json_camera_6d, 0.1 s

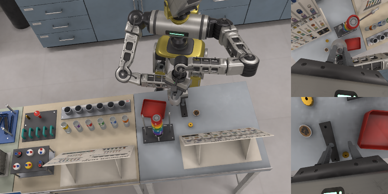R 188 32 1764, 8 52 85, -99 14 1, 52. L 146 -9 1479, -5 65 76, -85 -43 31, 20. Base. Camera 1625, -8 -48 -88
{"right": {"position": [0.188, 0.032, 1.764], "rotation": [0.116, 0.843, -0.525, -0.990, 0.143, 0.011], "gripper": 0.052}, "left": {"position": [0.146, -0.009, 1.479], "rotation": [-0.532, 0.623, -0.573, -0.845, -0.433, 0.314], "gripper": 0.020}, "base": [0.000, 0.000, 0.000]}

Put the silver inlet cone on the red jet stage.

{"right": {"position": [0.216, 0.029, 1.775], "rotation": [0.093, 0.865, -0.493, -0.992, 0.121, 0.024], "gripper": 0.052}, "left": {"position": [0.104, 0.009, 1.485], "rotation": [-0.559, 0.603, -0.569, -0.826, -0.459, 0.326], "gripper": 0.000}, "base": [0.000, 0.000, 0.000]}
